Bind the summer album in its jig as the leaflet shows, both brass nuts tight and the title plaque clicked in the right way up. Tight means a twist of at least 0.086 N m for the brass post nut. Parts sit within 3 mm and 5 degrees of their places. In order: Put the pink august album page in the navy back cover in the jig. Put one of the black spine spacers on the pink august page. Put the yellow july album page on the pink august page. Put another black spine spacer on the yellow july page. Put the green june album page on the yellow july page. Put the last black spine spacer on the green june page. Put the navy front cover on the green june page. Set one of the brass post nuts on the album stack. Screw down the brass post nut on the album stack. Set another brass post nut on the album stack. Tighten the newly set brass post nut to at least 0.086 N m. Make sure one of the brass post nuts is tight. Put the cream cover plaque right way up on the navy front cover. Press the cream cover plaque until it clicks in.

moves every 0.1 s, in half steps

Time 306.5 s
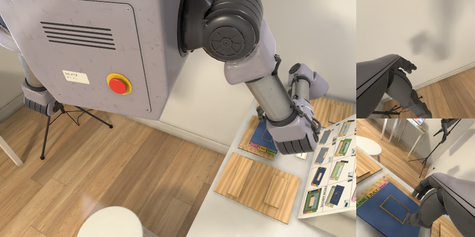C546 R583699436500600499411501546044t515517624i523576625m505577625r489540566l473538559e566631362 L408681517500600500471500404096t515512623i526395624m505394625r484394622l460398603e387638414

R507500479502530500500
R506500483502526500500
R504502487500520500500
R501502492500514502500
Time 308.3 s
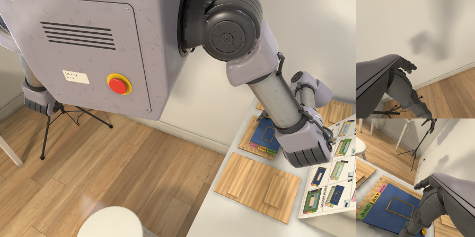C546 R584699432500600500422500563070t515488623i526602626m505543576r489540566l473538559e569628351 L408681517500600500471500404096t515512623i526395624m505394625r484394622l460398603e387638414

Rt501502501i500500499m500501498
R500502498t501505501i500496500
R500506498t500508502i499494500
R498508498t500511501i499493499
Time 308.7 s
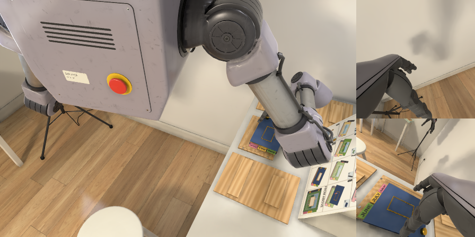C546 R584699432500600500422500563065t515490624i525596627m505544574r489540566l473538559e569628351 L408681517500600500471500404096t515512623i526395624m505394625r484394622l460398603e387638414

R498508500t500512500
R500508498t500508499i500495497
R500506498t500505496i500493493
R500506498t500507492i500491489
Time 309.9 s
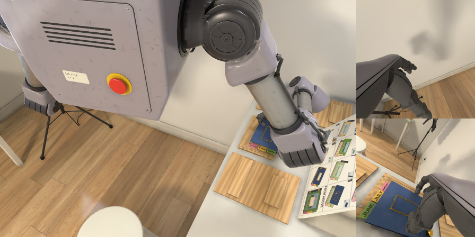C546 R583704431500600500422500563026t516518609i523574609m505544573r489540565l473537558e566630352 L408681517500600500471500404096t515512623i526395624m505394625r484394622l460398603e387638414

R500508498500502500500t500499499i500502501m500500501r500500501l500500501
R500506498i500501501
R497508496
R498510498
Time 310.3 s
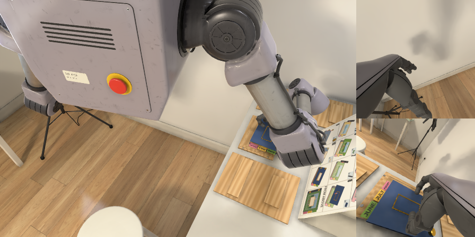C546 R583706430500600500423500563027t516517609i523575610m505543574r489540566l473537559e566630352 L408681517500600500471500404096t515512623i526395624m505394625r484394622l460398603e387638414

R500514500
R500520502
R500524500
R500522500
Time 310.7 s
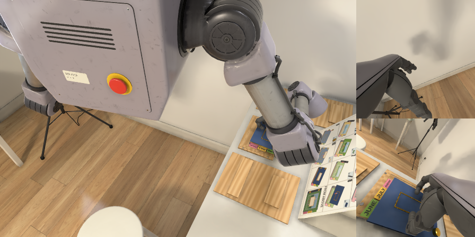C546 R583710430500600500423500563027t516517609i523575610m505544574r489540566l473537559e564632354 L408681517500600500471500404096t515512623i526395624m505394625r484394622l460398603e387638414

R500516500
R500510500
R500506500
R500504500
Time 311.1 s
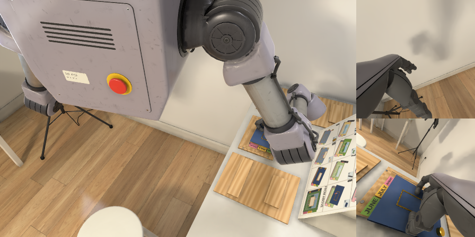C546 R583712430500600500423500563027t516517609i523575610m505544574r489540566l473537559e563632356 L408681517500600500471500404096t515512623i526395624m505394625r484394622l460398603e387638414

hold
Rt500504500i500498500
Rt500507500i500495500
Rt500510500i499491500
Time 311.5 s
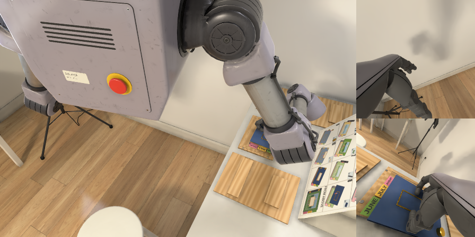C546 R583712430500600500423500563022t516521609i523572610m505544574r489540566l473537559e563632356 L408681517500600500471500404096t515512623i526395624m505394625r484394622l460398603e387638414

Rt500508500
Rt500502499i500498499m500500499r500500499l500500499
Ri500498498m500500497r500500498l500500498
Rr500500497
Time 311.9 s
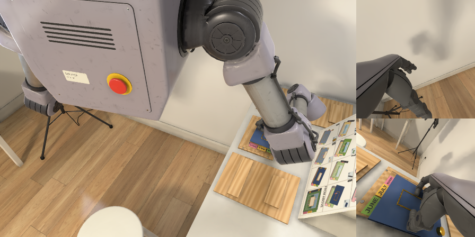C546 R583712430500600500423500563021t515522609i523571609m505544572r489540565l473538558e563632356 L408681517500600500471500404096t515512623i526395624m505394625r484394622l460398603e387638414

Rt501505498i500495498m500500497l500500498
Rt501506499m500500497r500500497l500501498
Ri500494498m500500497r500501498
R500500500t501507498m500500497r500501498l500501498
Rt501508498i500493498r500501498l500501498
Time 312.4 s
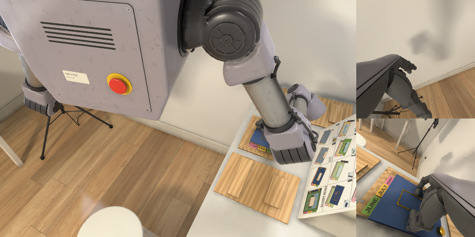C546 R583712430500600500423500563021t515522608i523571609m505544568r489541561l473539555e563632356 L408681517500600500471500404096t515512623i526395624m505394625r484394622l460398603e387638414

R496500501t501509498i500492498m500500498r500501498
R494500501500498500500
R488500500500496500500t501511497i499491497m500501498r500501498l500500498
R484500500i499490496m500501498
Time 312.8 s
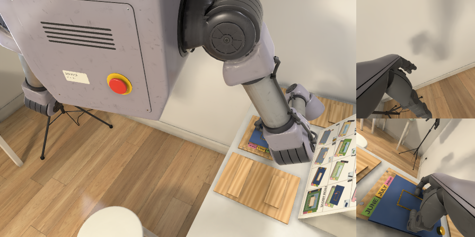C546 R581712430500600500422500562021t515522609i523571610m505544566r488542559l473539553e562633356 L408681517500600500471500404096t515512623i526395624m505394625r484394622l460398603e387638414

R482502500500496500500t502512496i499489495r500500498
R482500500
R484500500500496500500t502513496i499488495m500500498r500501498l500501499
R486500500500496500500
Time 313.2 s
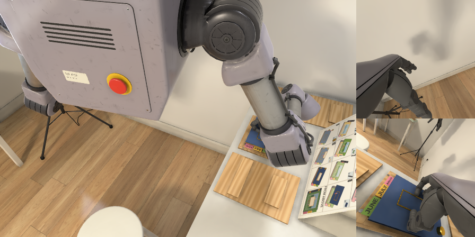C546 R578712430500600500420500560021t515522609i523571610m505545564r488543557l472540552e560634355 L408681517500600500471500404096t515512623i526395624m505394625r484394622l460398603e387638414

R490500501
R492500501500498500500
hold
hold
hold
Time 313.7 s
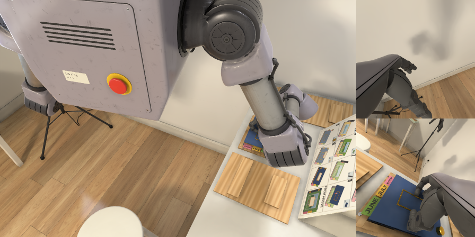C546 R576712430500600500419500559021t515522609i523571610m505545563r488543556l472540552e559634355 L408681517500600500471500404096t515512623i526395624m505394625r484394622l460398603e387638414

hold
hold
hold
R502498502
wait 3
R500500500
R500500500500502500500
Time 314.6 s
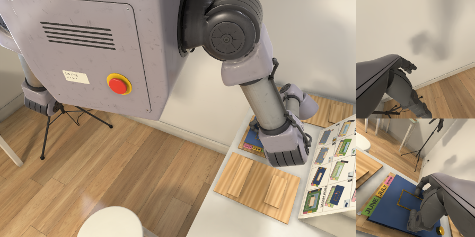C546 R576712431500600500419500559021t515522609i523571610m505545563r488543556l472540552e560634355 L408681517500600500471500404096t515512623i526395624m505394625r484394622l460398603e387638414

R500500498
R500502498
hold
hold
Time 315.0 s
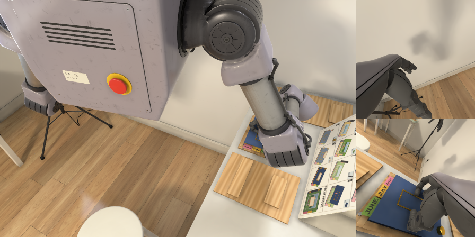C546 R576713430500600500420500560021t515522609i523571610m505545563r488543556l472540552e559634355 L408681517500600500471500404096t515512623i526395624m505394625r484394622l460398603e387638414

hold
R500500500
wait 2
Rt501507498i499494498
Rt501500500i500499500
Rt500499500i500501500
hold
Rt500498500i500502500
Rt500497500i500503500m500499502r500499502l500499502
Rt500496500i500504500m500499505r500498504l500498504
Rm500499507r500499505l500499504
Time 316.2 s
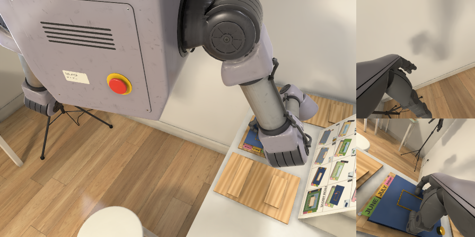C546 R576713430500600500420500560025t515519609i523574610m505544565r488542558l473539553e559634355 L408681517500600500471500404096t515512623i526395624m505394625r484394622l460398603e387638414

Rm500500506r500499505l500499504
Rr500499504
R500496500
R500486500
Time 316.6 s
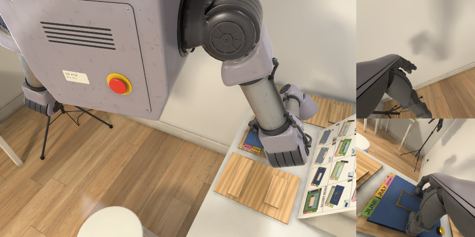C546 R576712431500600500420500560028t515517609i524575610m505544571r489541563l473538557e560634355 L408681517500600500471500404096t515512623i526395624m505394625r484394622l460398603e387638414

R500476502500496500500m500500502r500500501l500500501
R501466504500490500500r500500502l500500502
R501462510500482500500m500500502
R500466512500474500500m500500502
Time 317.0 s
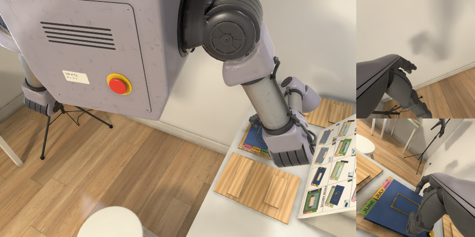C546 R576706431500600500416500554028t515517609i524575610m505544573r489541565l473538559e562633354 L408681517500600500471500404096t515512623i526395624m505394625r484394622l460398603e387638414

R500472514500474500500
R500476512500476500500
R501484508500484500500
hold
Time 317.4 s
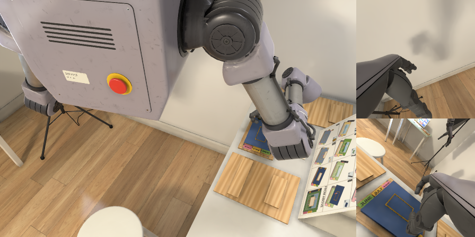C546 R577701434500600500408500539028t515517609i524575610m505544574r489541565l473538559e563633359 L408681517500600500471500404096t515512623i526395624m505394625r484394622l460398603e387638414

Rr500499501
hold
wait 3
R498502500
hold
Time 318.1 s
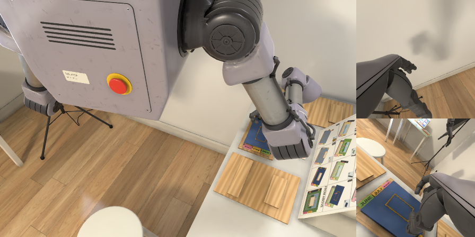C546 R576701434500600500408500539028t515517609i524575610m505544574r489540566l473538559e563633359 L408681517500600500471500404096t515512623i526395624m505394625r484394622l460398603e387638414

hold
hold
hold
Rt501499503i500503505m500500504
Rt500492511i501513513m500504522
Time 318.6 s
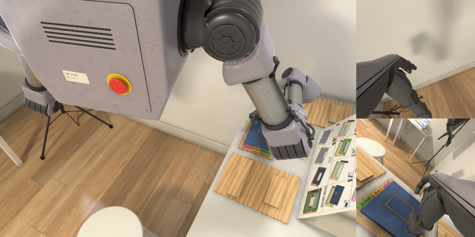C546 R576701434500600500408500539029t515516611i524578613m505543577r489540566l473538559e563633359 L408681517500600500471500404096t515512623i526395624m505394625r484394622l460398603e387638414

Rt500481515i502523515m500525543
Rt500474510i502522509m500549544
Ri501516501m500558528
Rm500537509
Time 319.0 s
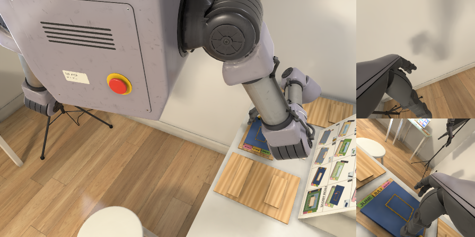C546 R576701434500600500408500539093t515491623i526603625m505595626r489540566l473538559e563633359 L408681517500600500471500404096t515512623i526395624m505394625r484394622l460398603e387638414

Rt500495499m500520500
Rt500498500m500507500
Rm500504500
hold
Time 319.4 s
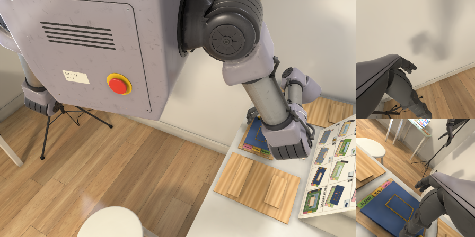C546 R576701434500600500408500539096t515488623i526605624m505606625r489540566l473538559e563633359 L408681517500600500471500404096t515512623i526395624m505394625r484394622l460398603e387638414

hold
R501500504500494500500t500502500i499494501m500498500
R501500508500488500500t500505501i499490501m500495500
R502498514500482500500t500508501i499488501m500492500
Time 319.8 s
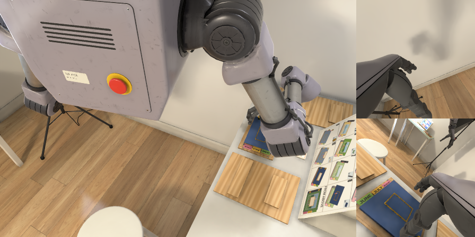C546 R576701435500600500406500533094t515491624i525597625m505603625r489540566l473538559e562633362 L408681517500600500471500404096t515512623i526395624m505394625r484394622l460398603e387638414

R500498516500478500500t500509501i499489500m500490500
R501500520500474500500t500510500i499490500m500489500
R501500520500474500500t500511500i499489500m500489500
R503498520500474500500t500511500i499489500m500489500
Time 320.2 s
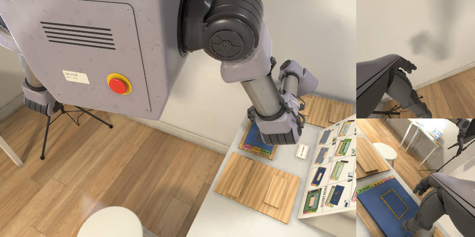C546 R577701439500600501401500515068t515504624i524584625m505590625r489540566l473538559e561634371 L408681517500600500471500404096t515512623i526395624m505394625r484394622l460398603e387638414

R502498518498474500500t500511500i499489500m500489500
R503498520498474500500t500511500i499489500m500489500
R501500520500474500500t500511500i499489500m500489500
R501500520500474498500t500510500i500495500m500489500
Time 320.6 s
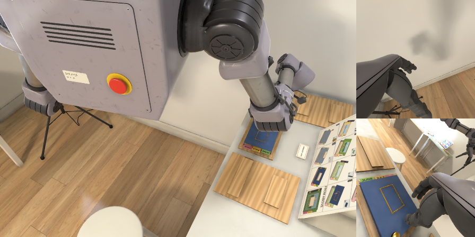C546 R577701443500600500400500496041t515517624i523570625m505576625r489540566l473538559e559633382 L408681517500600500471500404096t515512623i526395624m505394625r484394622l460398603e387638414

R501500520500474498500t500510500i500495500m500490500
R501498520500474500500t500508500i500498500m500495500
R502498518500474500500t500503500m500496500
R502498518500474498500t500499500m500499500
